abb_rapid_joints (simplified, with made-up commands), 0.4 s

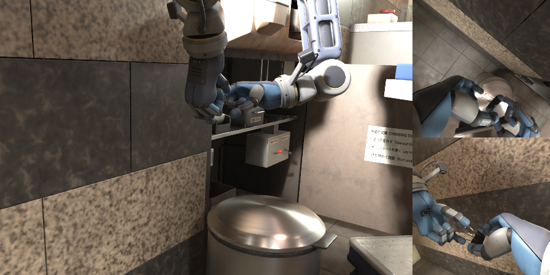R joints 1 66 18 119 9 -80 49, 758 -1 599, 69 56 -45, 68 -71 16, 13, tips 14 22 104, 14 57 105, 5 38 52, -9 36 47. L joints 19 75 45 58 -22 68 54, 778 25 614, -58 -67 -48, -44 -24 87, 31, tips 13 -9 105, 13 -69 105, 5 -37 62, -9 -34 56. Torso joints 310. Camera 885 635 680, -14 -97 -20, -99 14 3
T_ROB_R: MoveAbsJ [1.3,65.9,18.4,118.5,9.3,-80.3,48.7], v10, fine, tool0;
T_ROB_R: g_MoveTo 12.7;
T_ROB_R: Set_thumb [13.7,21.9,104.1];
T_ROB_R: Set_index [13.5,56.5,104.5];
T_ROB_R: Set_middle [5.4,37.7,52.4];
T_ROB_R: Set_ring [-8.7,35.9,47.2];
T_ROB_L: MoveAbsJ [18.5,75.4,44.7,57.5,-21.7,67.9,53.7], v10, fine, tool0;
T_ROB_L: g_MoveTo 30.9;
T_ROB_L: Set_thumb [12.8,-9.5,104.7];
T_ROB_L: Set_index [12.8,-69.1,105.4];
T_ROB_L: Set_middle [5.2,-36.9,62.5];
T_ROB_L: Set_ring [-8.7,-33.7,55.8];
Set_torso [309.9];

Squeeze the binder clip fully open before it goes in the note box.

T_ROB_R: g_MoveTo 0.5;
T_ROB_R: Set_thumb [15.1,39.2,99.0];
T_ROB_R: Set_index [15.5,40.8,100.2];
T_ROB_R: Set_middle [5.4,37.7,52.3];
T_ROB_R: Set_ring [-8.7,35.5,47.5];
T_ROB_L: MoveAbsJ [18.7,75.3,44.7,58.0,-21.7,67.5,53.8], v10, fine, tool0;
T_ROB_L: g_MoveTo 23.4;
T_ROB_L: Set_thumb [12.8,-14.5,104.7];
T_ROB_L: Set_index [12.8,-64.1,105.4];
T_ROB_L: Set_middle [5.2,-36.8,61.8];
T_ROB_L: Set_ring [-8.7,-33.7,55.6];
